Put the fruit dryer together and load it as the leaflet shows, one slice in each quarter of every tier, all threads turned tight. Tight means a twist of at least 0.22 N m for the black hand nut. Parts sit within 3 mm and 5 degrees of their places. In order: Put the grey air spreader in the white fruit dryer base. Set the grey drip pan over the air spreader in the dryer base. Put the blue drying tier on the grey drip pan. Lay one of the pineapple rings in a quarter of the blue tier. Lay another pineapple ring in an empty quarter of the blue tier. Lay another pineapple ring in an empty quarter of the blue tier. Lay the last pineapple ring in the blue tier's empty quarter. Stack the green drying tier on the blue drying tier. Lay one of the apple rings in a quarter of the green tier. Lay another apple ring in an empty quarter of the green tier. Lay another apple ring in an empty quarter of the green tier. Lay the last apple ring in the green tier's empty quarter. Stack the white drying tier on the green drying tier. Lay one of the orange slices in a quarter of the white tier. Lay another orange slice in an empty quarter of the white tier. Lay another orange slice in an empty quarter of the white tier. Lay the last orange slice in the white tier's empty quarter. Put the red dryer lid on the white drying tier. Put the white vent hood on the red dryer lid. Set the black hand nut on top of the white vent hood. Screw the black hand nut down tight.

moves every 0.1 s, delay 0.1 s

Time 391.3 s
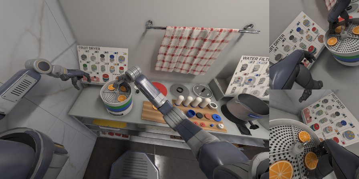C550 R479628362504600506438498578046t515504625i515587626m506544568r490541560l478541554e548608293 L414612354500600500448500415068t515495624i524412625m506411625r490460566l479461559e374572261 E505550

Rm500500504l500500503
R501493499r500500502l500500503
R501483499t500501500r500500502
R505473498m500500501
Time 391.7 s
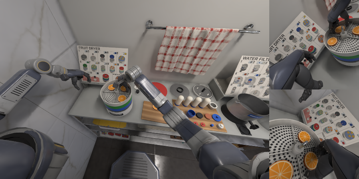C550 R479627362504600506438498578047t515504625i515589626m506543573r490541564l478540558e548608293 L414612354500600500448500415068t515495624i524412625m506411625r490460566l479461559e374572261 E505550

R512465496r500499501l500500501
R525469493r500499501
R539483489
R548495487e529512490
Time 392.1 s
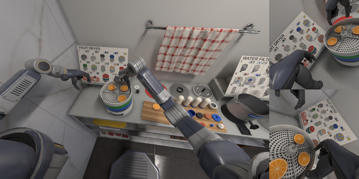C550 R484614361504600506438498578046t515505625i515589626m506543574r490541565l478539559e550605296 L414612354500600500448500415068t515495624i524412625m506411625r490460566l479461559e375572261 E505550

R550500486
R550503486
R549506486
R549507487
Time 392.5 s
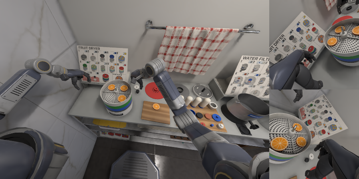C550 R505613355504600506438498578046t515505625i515589626m506543574r490540566l478539559e561611289 L414611354500600500448500415068t515495624i524412625m506411625r490460566l479461559e374572261 E505550

R549508487
R548511487
R546515487
R542522488
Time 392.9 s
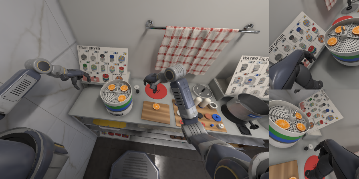C550 R526617350504600506438498578046t515505625i515589626m506543574r490540566l478539559e570618279 L414611355500600500448500415068t515495624i524412625m506411625r490460566l479461559e374572261 E505550

R534529490
R525533493
R517537495
R510540497
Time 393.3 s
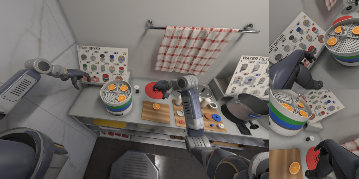C550 R541629346504600506438498578046t515505625i515589626m506543574r490540566l478539559e571625265 L414611355500600500448500415068t515495624i524412625m506411625r490460566l479461559e374572261 E505550

R505541498
R502541499
R501540499
R501535499
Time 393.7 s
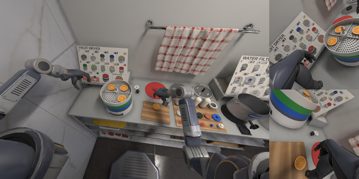C550 R544647345504600505437498578046t515505625i515589626m506543574r490540566l478539559e567630255 L414611355500600500448500415068t515495624i524412625m506411625r490460566l479461559e374572261 E505550

R500526499
R500516499
R501507498
hold
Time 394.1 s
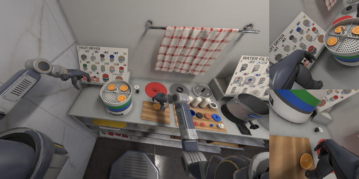C550 R544660345504600505437499578046t515505625i515589626m506543574r490540566l478539559e564632251 L414611355500600500448500415068t515495624i524412625m506411625r490460566l479461559e374572261 E505550

hold
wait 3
R500499500
hold
hold
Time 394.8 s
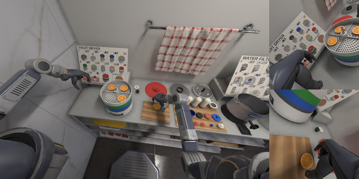C550 R544660345505600506438498578046t515505625i515589626m506543574r490540566l478539559e564632250 L414611355500600500448500415068t515495624i524412625m506411625r490460566l479461559e374572261 E505550

hold
R500508499
R500517498
R500519498
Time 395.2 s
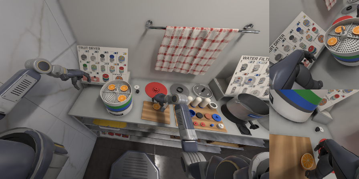C550 R543662345504600506438498578046t515505625i515589626m506543574r490540566l478539559e563632250 L414611355500600500448500415068t515495624i524412625m506411625r490460566l479461559e374572261 E505550

R501515499
R500508499
R500502499
R501500499
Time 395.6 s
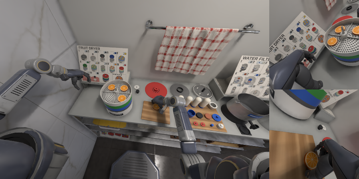C550 R543668345504600506438498578046t515505625i515589626m506543574r490540566l478539559e562632248 L414611355500600500448500415068t515495624i524412625m506411625r490460566l479461559e374572261 E505550

Rt500503500i500497500
Rt500510500i500490500
Rt500503500i501496500m500500499
Rt500507500i501494500m500500497r500500497l501500497
Rt500508499i500494499
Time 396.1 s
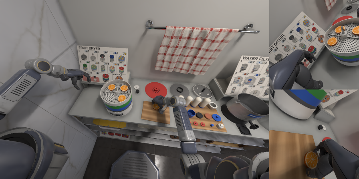C550 R543668345505600506438499578038t515510625i515582626m506543574r490540566l478539559e562632248 L414611355500600500448500415068t515495624i524412625m506411625r490460566l479461559e374572261 E505550

Rm500500497r500500497
Rt500508499i500494499m500500497r500500497l500500498
Rt501508500i501493500m500500497l500500498
Ri501492500m500500497r500500497l500501498
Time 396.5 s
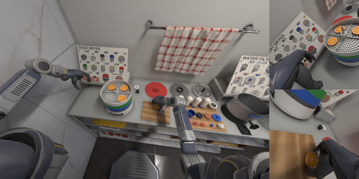C550 R543668345505600506438499578034t515513624i515580625m506543570r490540562l479540556e562632248 L414611355500600500448500415068t515495624i524412625m506411625r490460566l479461559e374572261 E505550

Rm500500497r500501497l500501498
Rm500500497l500501498
hold
Rm500501498r499501499l500501499
R501498499
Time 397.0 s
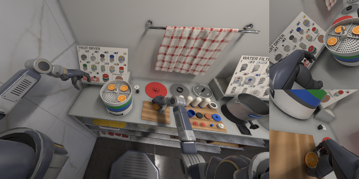C550 R543668345505600506438499578033t515513625i515579625m506544565r490541558l478541553e562632248 L414611355500600500448500415068t515495624i524412625m506411625r490460566l479461559e374572261 E505550

R501489499
R501477499
R500463499
R500454499e513494517
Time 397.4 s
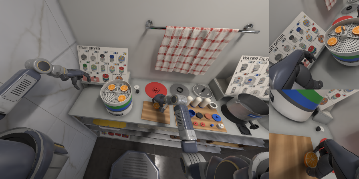C550 R543661345505600506438498578034t515513625i515579625m506545564r490542558l478542552e563632249 L414611355500600500448500415068t515495624i524412625m506411625r490460566l479461559e374572261 E505550

R501449499
R500448499
R495448498
R489450497
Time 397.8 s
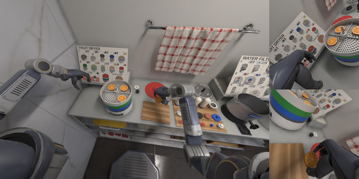C550 R543638345505600506438498578034t515513625i515579625m506545564r490542558l478542552e568629258 L414611355500600500448500415068t515495624i524412625m506411625r490460566l479461559e374572261 E505550

R478456495
R468463494
R459473492
R453482491
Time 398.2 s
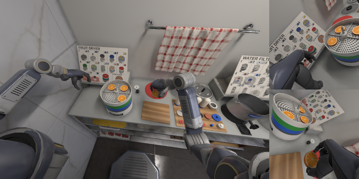C550 R531620343505600506438498578034t515513625i515579625m506545564r490542558l478542552e571623270 L414611355500600500448500415068t515495624i524412625m506411625r490460566l479461559e374572261 E505550

R451489491t499507499r500501499
R450493491
R450494491e484490518
R450494491
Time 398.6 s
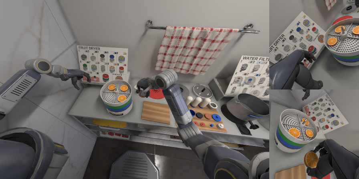C550 R509616340505600505438499578033t514513624i515579625m506545564r490542557l478542552e564620279 L414611355500600500448500415068t515495624i524412625m506411625r490460566l479461559e374572261 E505550

R450494490
R450495490
R450495493
R449495496
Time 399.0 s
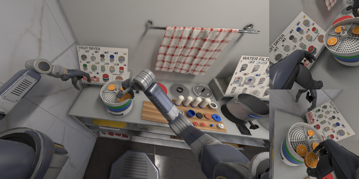C550 R486614336505600505438499578033t514513624i515579625m506545564r490542557l478542552e555615287 L414612355500600500448500415068t515495624i524412625m506411625r490460566l479461559e374572261 E505550

R449497501t501507499
R451499506
R453503509
R458509510
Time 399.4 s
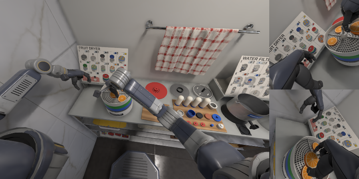C550 R461614339505600505438499578033t514513624i515579625m506545564r490542557l478542552e537605294 L414612355500600500448500415068t515495624i524412625m506411625r490460566l479461559e374572261 E505550

R474522507
R491532503e501508494
R500530500
R502520500
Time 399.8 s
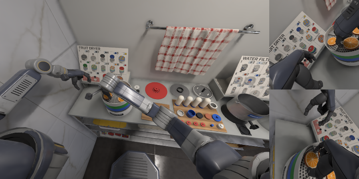C550 R454624341505600505438499578033t514513624i515579625m506545564r490542557l478542552e534605293 L414612355500600500448500415068t515495624i524412625m506411625r490460566l479461559e375572261 E505550

R502510499
hold
hold
hold
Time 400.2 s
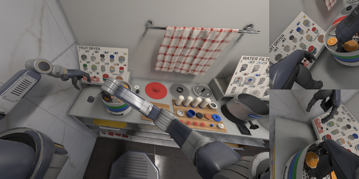C550 R453628341504600506438498578033t514513624i515579625m506545564r490542557l478542552e535608291 L414612355500600500448500415068t515495624i524412625m506411625r490460566l479461559e374572261 E505550

hold
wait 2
Rt502507500
hold
hold
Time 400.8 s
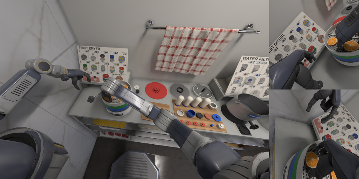C550 R453628341504600506438498578033t515513624i515579625m506545564r490542557l478542552e535608291 L414612355500600500448500415068t515495624i524412625m506411625r490460566l479461559e374572261 E505550

R502499499t500504500i500497500
Rt499500500i500499500
Rt499498500i500501500
Rt499497500i500503500
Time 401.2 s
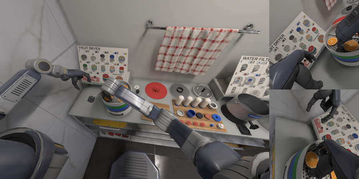C550 R454628341504600506438498578035t515512624i515580626m506545564r490542557l478542552e535608291 L414612355500600500448500415068t515495624i524412625m506411625r490460566l479461559e374572261 E505550

Rt500496500i500504500
Rt500493500i500508500m500499502r500500502l500500501
Rt500495500m500499505r500498503l501498503
Rm500500506r501497504l500499502
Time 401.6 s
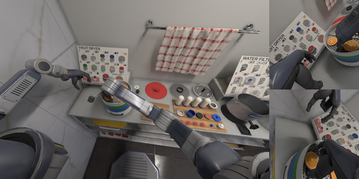C550 R454628341504600506438498578043t515507624i515586626m506544565r490542558l478542553e535608291 L414612355500600500448500415068t515495624i524412625m506411625r490460566l479461559e374572261 E505550

Rm500500506r500498504l501498504
Rm500500505r500499503
R501494499l501499503
R501483498m500500502r500500502l500500502
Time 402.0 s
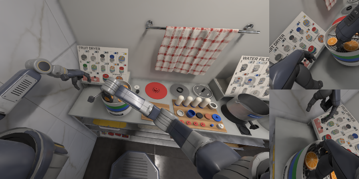C550 R454627341504600506438498578046t515505624i515589626m506543573r490539563l479539557e535608291 L414612355500600500448500415068t515495624i524412625m506411625r490460566l479461559e374572261 E505550

R505471501t500505500i500496500r500501503l500500502
R514464507
R527470514i500496500
R539484520t500504500i500496500
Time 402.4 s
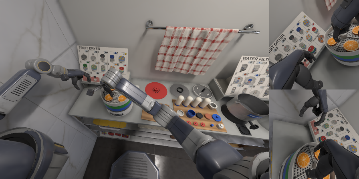C550 R458615343504600506437498578040t515509624i515585626m506544574r490540566l479539559e535604295 L414612355500600500448500415068t515495624i524412625m506411625r490460566l479461559e375572261 E505550

R546495524499502501500
R548500525499505502500t500507500i500493500m500500497r500500497l500500498
R548502525499509503500t500501500i500499500m499500500r500499500l501500500
R547503525499512504500t500505500i500494500m500500499r500500499l500500499e524506497
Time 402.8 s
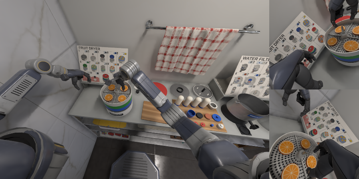C550 R477613354502600505442498581032t515514624i515579626m506544573r490540565l478539558e545605295 L414612354500600500448500415068t515495624i524412625m506411625r490460566l479461559e374572261 E505550

R547504524499513505500t500498500i500502500m500500502r500500502l500500501
R548503524498514506500l500500501
R548503525498515506500r500500501
R548504525498514505500
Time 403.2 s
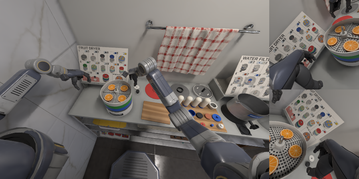C550 R498615365495600502460496592034t515513624i515580626m506543574r490540566l479539559e555608293 L414612354500600500448500415068t515495624i524412625m506411625r490460566l479461559e374572261 E505550

R547504525499514505500
R547503525499514505500
R548503524498515505500
R548503525499515505500
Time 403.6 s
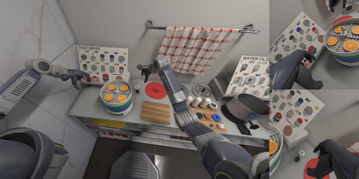C550 R518617377487599501481496598035t515513624i515581626m506544574r490540566l479539560e560609292 L414612354500600500448500415068t515495624i524412625m506411625r490460566l479461559e374572261 E505550

R547505525499514505500
R547508524499514506500
R544514522499513505500
R539523519499512504500
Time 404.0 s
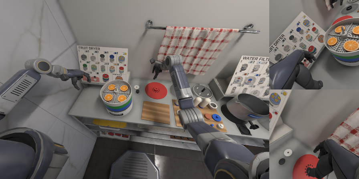C550 R541621389478598503505499600035t515513624i515581626m506544574r490540566l479539560e566606293 L414612354500600500448500415068t515495624i524412625m506411625r490460566l479461559e374572260 E505550

R530531515499509503500e507500498
R521537510500506502500
R513540505500504501500
R506543501
